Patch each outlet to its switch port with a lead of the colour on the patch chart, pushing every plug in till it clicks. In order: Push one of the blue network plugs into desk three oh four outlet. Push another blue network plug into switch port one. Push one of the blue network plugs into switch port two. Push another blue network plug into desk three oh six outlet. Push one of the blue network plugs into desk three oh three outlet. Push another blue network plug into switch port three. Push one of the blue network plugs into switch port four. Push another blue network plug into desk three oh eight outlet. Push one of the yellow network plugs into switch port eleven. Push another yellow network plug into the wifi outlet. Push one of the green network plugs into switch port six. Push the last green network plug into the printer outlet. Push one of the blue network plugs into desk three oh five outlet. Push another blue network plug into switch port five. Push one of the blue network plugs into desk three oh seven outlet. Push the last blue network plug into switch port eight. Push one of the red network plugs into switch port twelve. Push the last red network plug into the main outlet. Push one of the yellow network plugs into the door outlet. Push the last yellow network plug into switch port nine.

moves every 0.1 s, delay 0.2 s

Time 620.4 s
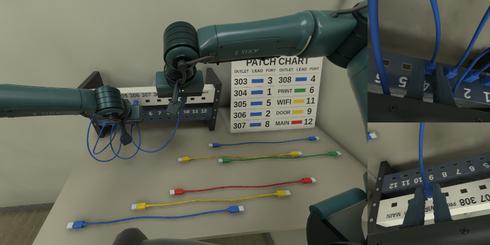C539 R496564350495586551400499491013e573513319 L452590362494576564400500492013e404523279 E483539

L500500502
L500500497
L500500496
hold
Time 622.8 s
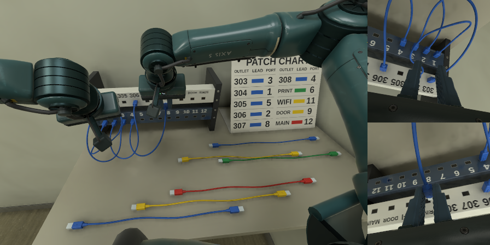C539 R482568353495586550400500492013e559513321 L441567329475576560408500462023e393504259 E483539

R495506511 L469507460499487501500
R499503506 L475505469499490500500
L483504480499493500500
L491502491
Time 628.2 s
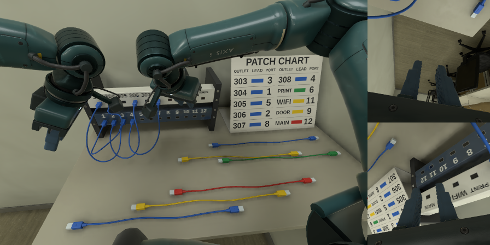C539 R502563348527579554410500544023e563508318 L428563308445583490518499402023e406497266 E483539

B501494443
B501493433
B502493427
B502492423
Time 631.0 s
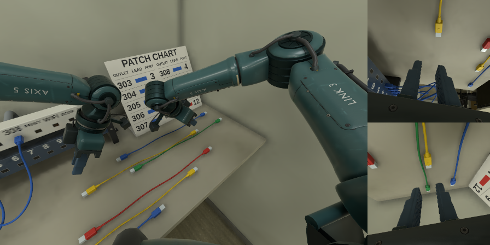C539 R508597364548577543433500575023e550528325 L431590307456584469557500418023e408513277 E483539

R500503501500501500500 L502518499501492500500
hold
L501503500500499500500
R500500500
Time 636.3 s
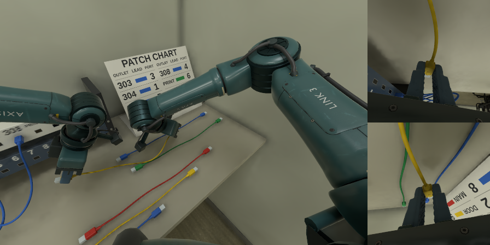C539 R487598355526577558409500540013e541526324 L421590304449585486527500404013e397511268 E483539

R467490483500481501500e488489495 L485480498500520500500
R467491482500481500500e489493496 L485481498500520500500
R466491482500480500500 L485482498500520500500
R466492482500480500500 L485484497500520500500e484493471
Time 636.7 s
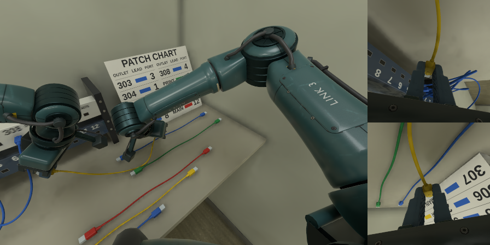C539 R473593347508577563401499513013e537522322 L415581303447585502497500400013e390507258 E483539

R466493483499480500500 L485486498500520500500
R466493482499480500500 L485487498500520500500
R465493482500481500500 L485487498500520500500
R466493482500481500500 L485486497500520500500
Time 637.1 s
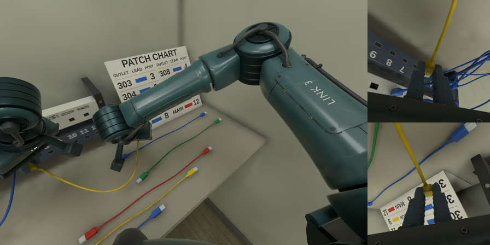C539 R458590340489578562401499484013e532521321 L409575302450585517468501405013e383506245 E483539

R466493482500480500500 L485486498500520500500
R466493483500480501500 L485486498500521500500
R466493482500480501500 L486486498500521500500
R467495484499482500500 L487487498500519500500e485524468
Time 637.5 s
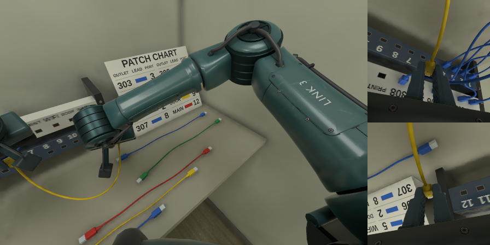C539 R444587333472577557410499457013e528520319 L402569301457584532442501418013e375510230 E483539

R469498489500484500500 L488489499500516501500
R472505498500488500500 L490493499500512500500
R477510508500493500500 L494495500500507500500
R483513512 L498498500500503500500
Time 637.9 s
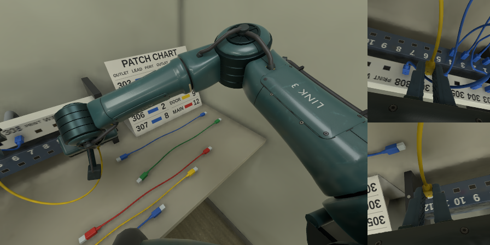C539 R431586328460577549422499438013e523522318 L397565300465584541424500434013e370518219 E483539

R489511511
R494507506 L500500500
R498502503
hold
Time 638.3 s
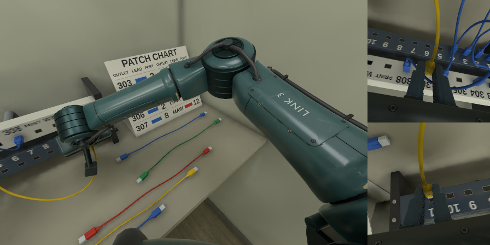C539 R426591332459578548423499436013e519526317 L397564300466584542423500437013e370519217 E483539

hold
L504500497499500499500
L510500494498500498500
L518499490497500498500
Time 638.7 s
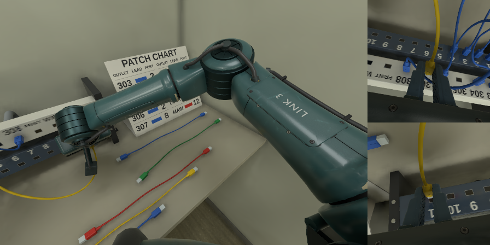C539 R426591333459577548423499436013e519526317 L397564300466584542423500436013e370519217 E483539

L524499486496500497500
L528499484495500496500
L530499483494500495500
L531499482494500495500
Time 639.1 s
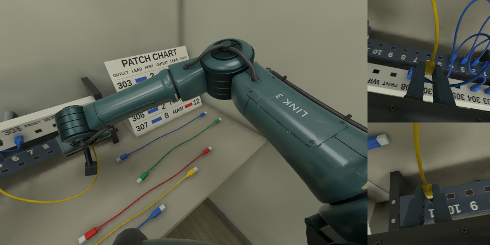C539 R426591333459577548423499436013e519526317 L406564294470588537423500436013e371516220 E483539

L531499482494500495500e507484509
L529499483494500495500e508484509
L527500484494500496500e507486509
L521500488496500497500e505491507
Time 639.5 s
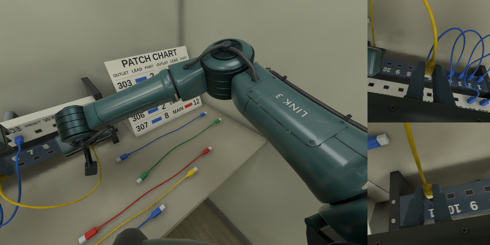C539 R426591333459577548423499436013e519527317 L419564287476593530423500436013e374510224 E483539

L514500492497500497500e504494505
L507500496
hold
hold
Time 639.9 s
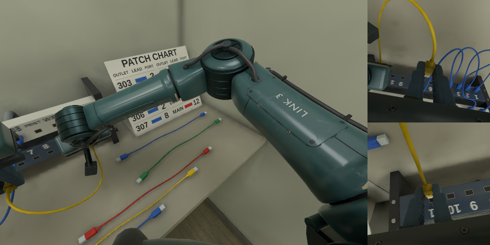C539 R426591333459577548423499436013e519526317 L426563283480595525423500436013e376507226 E483539

hold
R498500503499499500500
R495500506
R494500507
R494500506
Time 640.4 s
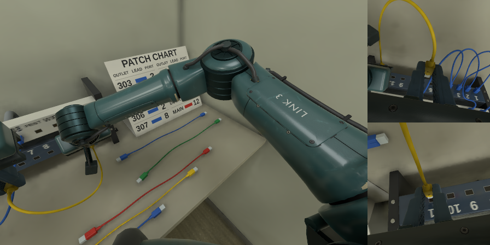C539 R425591334459578547423499436013e519527317 L426563283480595525423500436013e376507226 E483539

R495500506
R496500506
R495500506
R495500506
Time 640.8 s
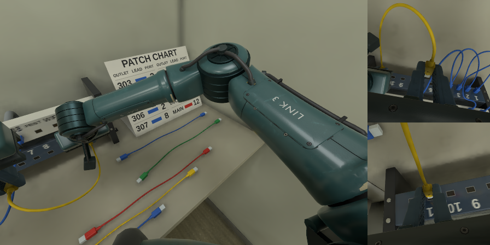C539 R423591336459578547424499436013e517528317 L426563283480595525423500436013e376507226 E483539

R493500508
R493501509
R492501510
R491501512
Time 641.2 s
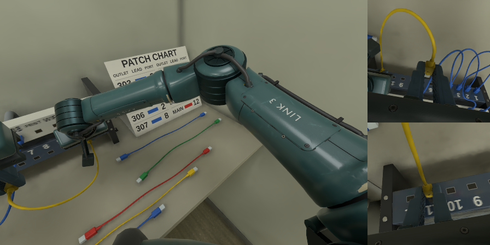C539 R421591338459578547423499436013e515529316 L426563283480595525423500436013e375507226 E483539

R492501510
R494501508
R497501504
R501501500
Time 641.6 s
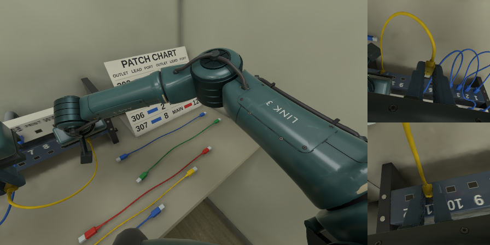C539 R420591339460579546423499436013e514530316 L426563283480595525423500436013e375507227 E483539

R501501499
R501501499
hold
hold
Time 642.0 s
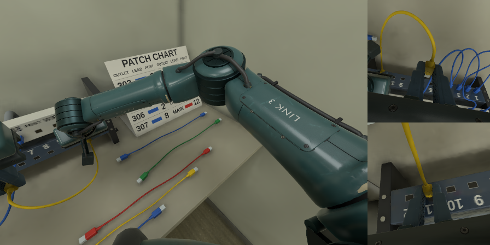C539 R421591339459578547424499436013e516529316 L426563283480595525423500436013e375507226 E483539

R501501499500500500510
hold
hold
hold
R500499500
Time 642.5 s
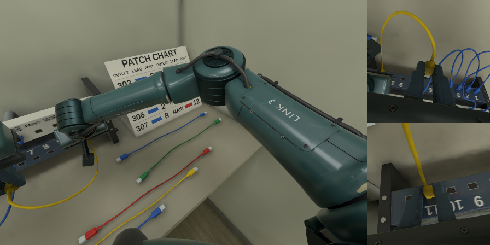C539 R421591339458578548424499436023e516529316 L426563283480595525423500436013e375507226 E483539

R502496498
R505491494 L500500501
R511485490 L499500507501500501500
R517481487500500500505 L497501515502500502500
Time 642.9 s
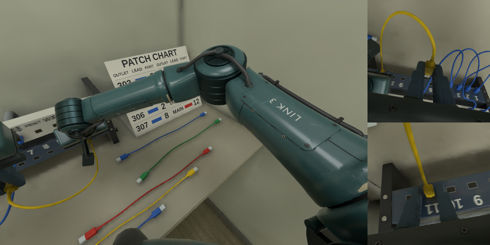C539 R422589338459578547424499436023e517528316 L426563283480595525423500436013e376507226 E483539

R526480489 L494503528504500503500
R535481491500500499511 L492505539506500505500
R543483495 L491505545507500506500e510495525
R548485497499500500506 L491505548508500506500e511495525
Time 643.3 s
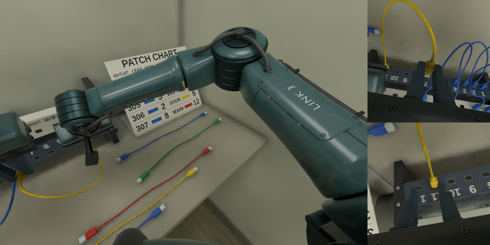C539 R432581333459578548424499435034e526520319 L423565294476592530423500436013e377506233 E483539

R550485498499500500500 L490505549508500505500e511497525
R550485498500500499506 L490506547507500505500
R550485498 L489507541506500505500
R550486498500500499506 L489509533505501504500
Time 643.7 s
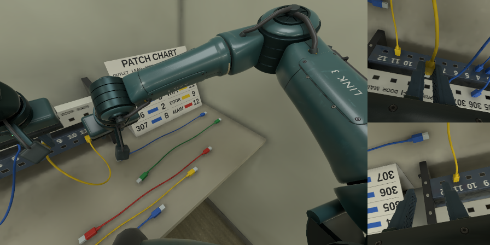C539 R452575332458578548424499435046e546514321 L419567314469587538423500436013e382505243 E483539

R550486497 L491508522
R549486497500500499505 L494506513
R548486498e551495486
R545487498 L499501501
